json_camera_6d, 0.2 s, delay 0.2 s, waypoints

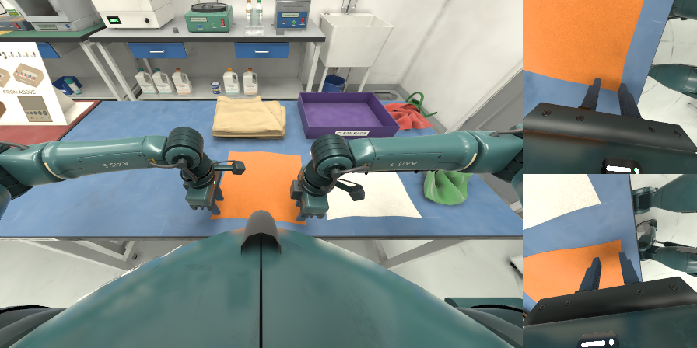R 106 98 470, -8 62 78, -6 78 -62, 33. L -121 83 480, 9 62 78, -7 78 -62, 33. Base. Head 0 52. Camera 468, 0 -62 -78
{"right": {"position": [0.106, 0.098, 0.470], "rotation": [0.995, 0.095, 0.026, -0.058, 0.779, -0.624], "gripper": 0.033}, "left": {"position": [-0.121, 0.083, 0.480], "rotation": [0.994, 0.001, -0.114, -0.071, 0.782, -0.619], "gripper": 0.033}, "base": [0.000, 0.000, 0.000], "head": [-0.001, 0.900]}

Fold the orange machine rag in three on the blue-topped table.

{"right": {"position": [0.107, 0.110, 0.484], "rotation": [0.995, 0.099, 0.027, -0.061, 0.782, -0.620], "gripper": 0.033}, "left": {"position": [-0.119, 0.095, 0.494], "rotation": [0.993, -0.002, -0.114, -0.069, 0.785, -0.616], "gripper": 0.033}, "base": [0.000, 0.000, 0.000], "head": [-0.004, 0.899]}
